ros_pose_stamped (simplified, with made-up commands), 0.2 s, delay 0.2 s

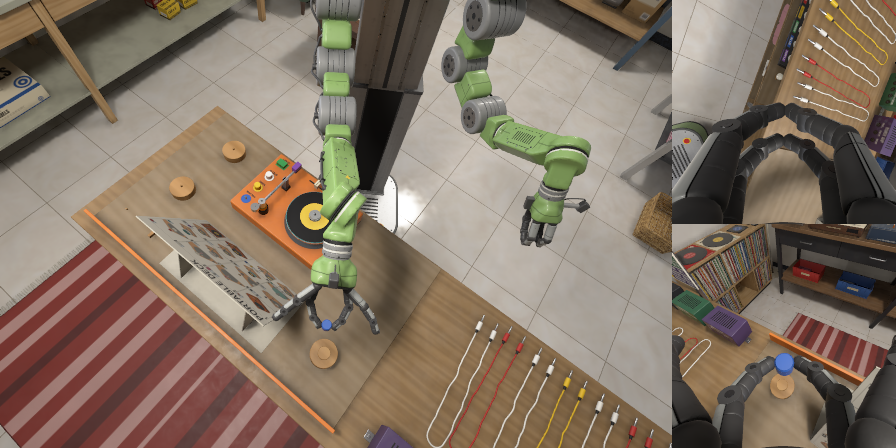R 846 -171 350, 82 -2 -57, -3 -100 -2, 126, tips 18 -98 131, 18 104 128, -18 17 149, -18 -17 150. L 566 359 282, 40 16 -90, 91 -21 37, 0, tips 19 7 146, 18 -6 146, -18 -6 146, -18 6 146. Base. Camera 978 -217 1114, -43 6 -90, -7 99 10
right_pose: {position: {x: 0.8456, y: -0.1714, z: 0.3500}, orientation: {x: 0.886, y: -0.019, z: 0.464, w: 0.001}}
right_gripper: {position: 0.1261}
right_thumb: {thumb_x: 0.0184, thumb_y: -0.0981, thumb_z: 0.1309}
right_index: {index_x: 0.0184, index_y: 0.1039, index_z: 0.1279}
right_middle: {middle_x: -0.0184, middle_y: 0.0165, middle_z: 0.1495}
right_ring: {ring_x: -0.0184, ring_y: -0.0169, ring_z: 0.1497}
left_pose: {position: {x: 0.5655, y: 0.3590, z: 0.2816}, orientation: {x: 0.750, y: 0.624, z: 0.209, w: 0.069}}
left_gripper: {position: 0.0000}
left_thumb: {thumb_x: 0.0186, thumb_y: 0.0071, thumb_z: 0.1459}
left_index: {index_x: 0.0184, index_y: -0.0058, index_z: 0.1464}
left_middle: {middle_x: -0.0184, middle_y: -0.0064, middle_z: 0.1462}
left_ring: {ring_x: -0.0184, ring_y: 0.0065, ring_z: 0.1460}
base: {forward: 0.0000, left: 0.0000, turn_left: 0.000}

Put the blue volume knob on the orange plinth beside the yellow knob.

right_pose: {position: {x: 0.8548, y: -0.1438, z: 0.3471}, orientation: {x: 0.888, y: -0.014, z: 0.460, w: 0.011}}
right_index: {index_x: 0.0184, index_y: 0.1040, index_z: 0.1273}
right_middle: {middle_x: -0.0184, middle_y: 0.0071, middle_z: 0.1467}
right_ring: {ring_x: -0.0184, ring_y: -0.0071, ring_z: 0.1469}
left_pose: {position: {x: 0.5738, y: 0.3838, z: 0.2690}, orientation: {x: 0.749, y: 0.627, z: 0.200, w: 0.075}}
left_thumb: {thumb_x: 0.0186, thumb_y: 0.0047, thumb_z: 0.1450}
left_index: {index_x: 0.0184, index_y: -0.0029, index_z: 0.1445}
left_middle: {middle_x: -0.0184, middle_y: -0.0025, middle_z: 0.1445}
left_ring: {ring_x: -0.0184, ring_y: 0.0031, ring_z: 0.1439}
base: {forward: 0.0331, left: 0.0604, turn_left: 0.172}
